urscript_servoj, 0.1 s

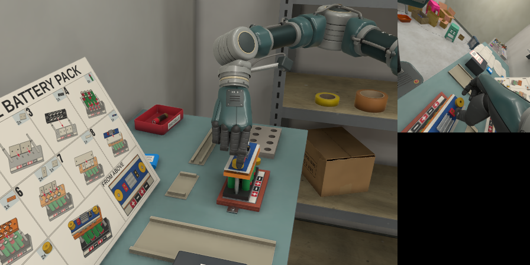R joints 99 46 -95 106 124 -65 -52, 450 -41 113, 0 -1 -100, -26 97 -1, 20, tips 15 23 124, 15 72 125, 6 43 74, -10 40 66, -21 39 59. Torso joints 628. Base. Camera 289 666 517, 30 -85 -44, -94 -33 0
servoj([1.7209, 0.8062, -1.6657, 1.8455, 2.1591, -1.1349, -0.9118])
rq_move(203)
set_thumb([0.015, 0.023, 0.124])
set_index([0.015, 0.072, 0.125])
set_middle([0.006, 0.043, 0.074])
set_ring([-0.010, 0.040, 0.066])
set_little([-0.021, 0.039, 0.059])
set_torso([0.628])
set_base([0.000, 0.000, 0.0000])

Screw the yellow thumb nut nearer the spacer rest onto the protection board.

servoj([1.6498, 0.6576, -1.5850, 1.6563, 2.2544, -1.4706, -1.3793])
rq_move(204)
set_index([0.015, 0.071, 0.125])
set_ring([-0.010, 0.040, 0.065])
set_little([-0.022, 0.040, 0.059])
set_base([0.000, 0.000, 0.0001])
